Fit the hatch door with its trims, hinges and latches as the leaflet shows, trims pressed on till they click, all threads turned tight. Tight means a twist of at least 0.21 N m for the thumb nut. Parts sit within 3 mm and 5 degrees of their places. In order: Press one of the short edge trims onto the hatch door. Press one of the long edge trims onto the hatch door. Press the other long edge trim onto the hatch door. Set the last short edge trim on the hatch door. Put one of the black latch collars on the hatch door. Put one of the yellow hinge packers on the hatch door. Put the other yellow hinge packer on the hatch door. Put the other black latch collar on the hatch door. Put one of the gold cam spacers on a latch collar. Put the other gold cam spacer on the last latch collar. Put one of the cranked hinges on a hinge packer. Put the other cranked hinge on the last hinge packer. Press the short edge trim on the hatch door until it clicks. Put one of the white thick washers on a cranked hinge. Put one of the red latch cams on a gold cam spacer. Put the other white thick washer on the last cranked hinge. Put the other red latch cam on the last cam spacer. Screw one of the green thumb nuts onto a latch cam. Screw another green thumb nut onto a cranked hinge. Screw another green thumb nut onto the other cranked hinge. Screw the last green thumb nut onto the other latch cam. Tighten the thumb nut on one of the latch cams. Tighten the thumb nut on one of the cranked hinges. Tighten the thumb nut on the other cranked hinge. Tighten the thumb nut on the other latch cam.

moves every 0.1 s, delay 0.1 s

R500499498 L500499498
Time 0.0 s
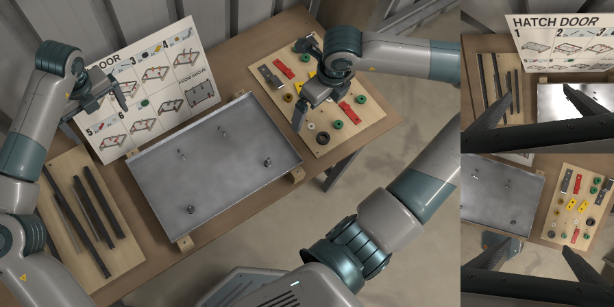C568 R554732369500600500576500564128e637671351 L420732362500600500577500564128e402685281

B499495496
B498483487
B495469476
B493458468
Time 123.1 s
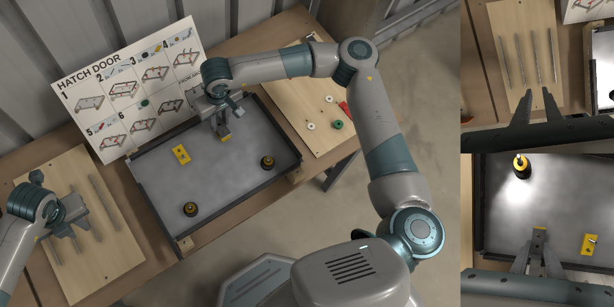C568 R492778383499600500415499447031e577714394 L404762301500600500584500553026e385705219

R501507500
R501505500501500500500
R501503500
hold
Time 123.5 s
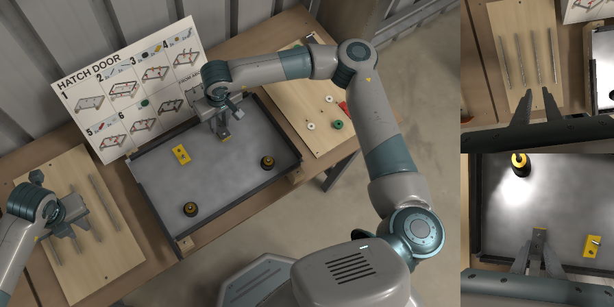C568 R492781383500600500415500447031e577715394 L404762301500600500584500553026e385705219

hold
hold
R502499500500500500512
hold
hold
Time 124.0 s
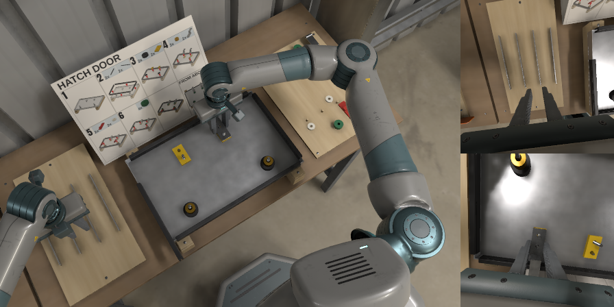C568 R492781383500600500415500447036e577715394 L404762301500600500585500553026e385705219

hold
R501499499
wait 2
R503483501
R507467504
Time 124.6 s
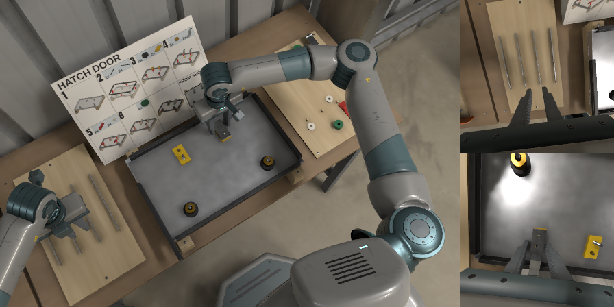C568 R492780383500600500415500447043e577715394 L404762301500600500584500553026e385705219

R520455515
R535455526
R549465539
R557477546
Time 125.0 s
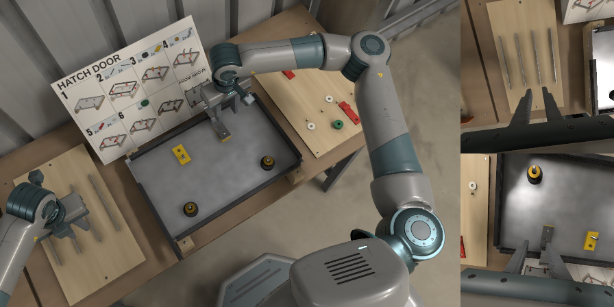C568 R502765391500600501415500447043e587707395 L404762301500600500584500553026e385705219

R561491550500501500500
R563498551e556499497
R563505550
R563508550
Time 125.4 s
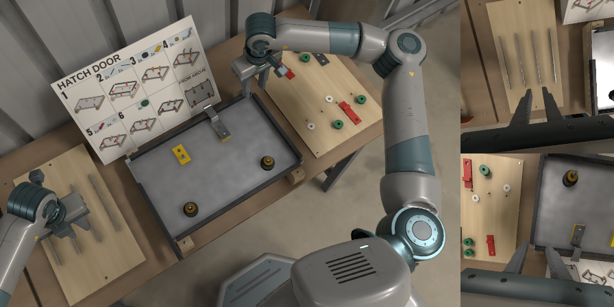C568 R523764409499600500415500448043e607706394 L404762301500600500584500553026e385705219

R563511550
R563514550
R562517549
R561518549500501499500
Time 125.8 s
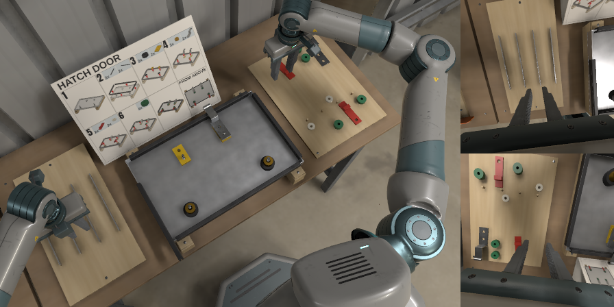C568 R545768426499600500415499448043e623710391 L404762301500600500584500553026e385705219

R560520549
R560522548e519506494
R556522545
R551522541
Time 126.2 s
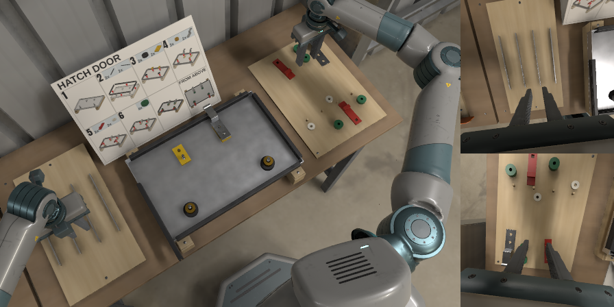C568 R563775441500600499414499448043e629712389 L404762301500600500584500553026e385705219

R541521533
R531519525
R518512514
hold
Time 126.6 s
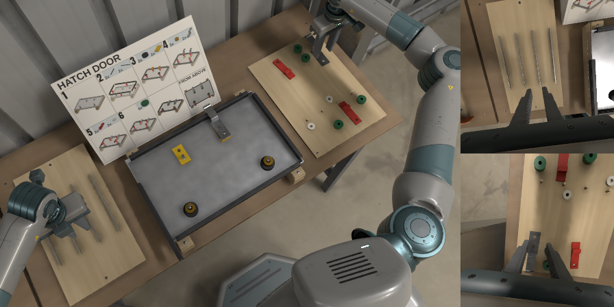C568 R577782453500600499414500448043e632714388 L404762302500600500584500553026e385705219

hold
hold
hold
hold
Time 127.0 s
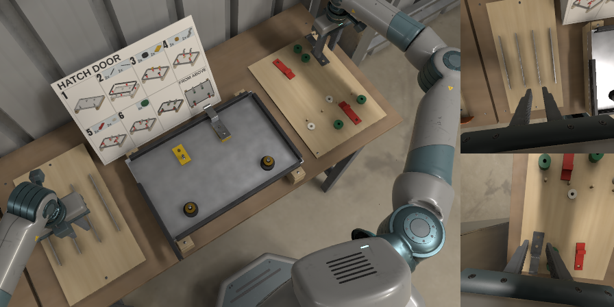C568 R578783453500600500414500448043e633715388 L404762302500600500585500553026e385705219

hold
R499499499
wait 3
R501507498
R501515498
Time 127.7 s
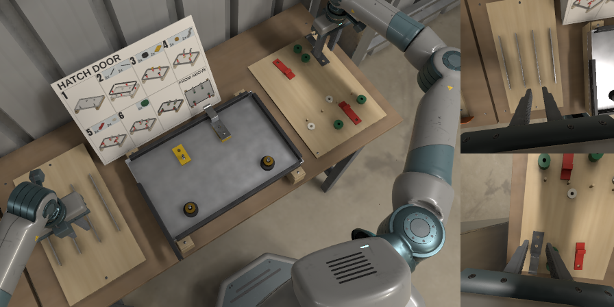C568 R578783453500600500414500449043e632715388 L404762302500600500585500553026e385705219

R501520498
R501519499
R501516499
R500511499
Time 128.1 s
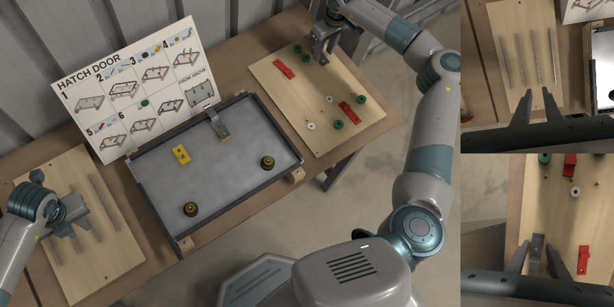C568 R578789453500600500414500449043e632717388 L404762302500600500585500553026e385705219

R500506499
R500502499
hold
R500499499500500501460
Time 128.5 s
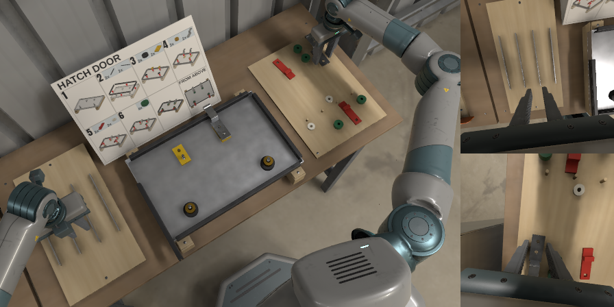C568 R578793453500600500414500448043e632719388 L404762302500600500584500553026e385705219

R500499499500500501460
R501499499500500500469
hold
hold
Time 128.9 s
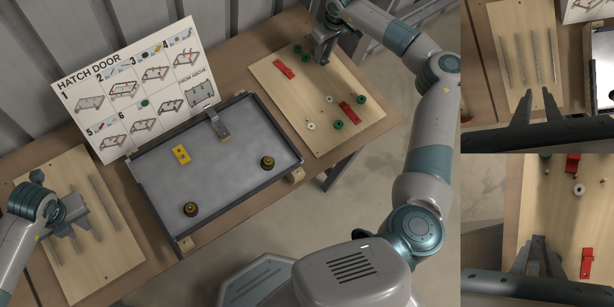C568 R578793453500600500414500448031e632719388 L404762301500600500584500553026e385705219

hold
R496485496
R491470491
R477458481
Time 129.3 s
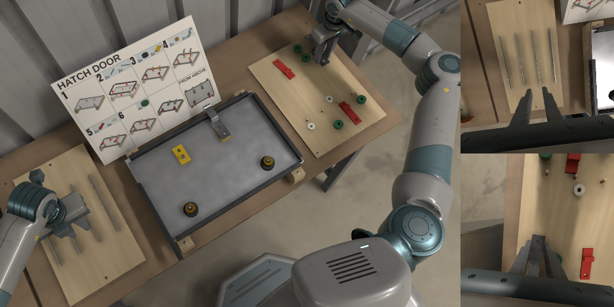C568 R577791453500600500414500448031e632717388 L404762302500600500584500553026e385705219

R465455470
R454461461
R447468456e483486507
R444476452
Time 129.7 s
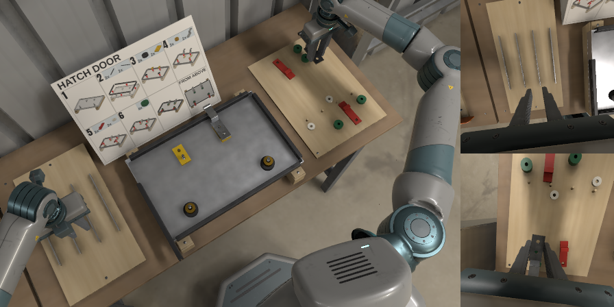C568 R565777443500600501414500449031e630712389 L404762301500600500584500553026e385705219

R442481451
R442485450
R441488450499499501500
R441491450
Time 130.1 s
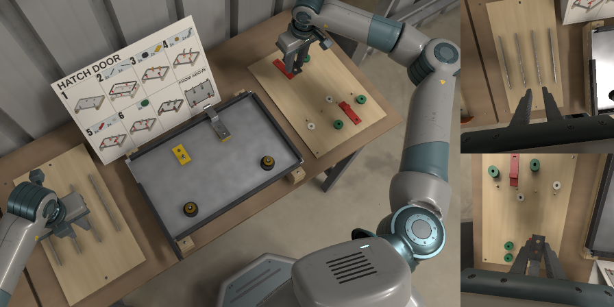C568 R547771428500600501414501449031e623710391 L404762301500600500584500553026e385705219

R441493450
R441495450e452498508
R441496450e449497507
R442498450e446497505 Le500501502
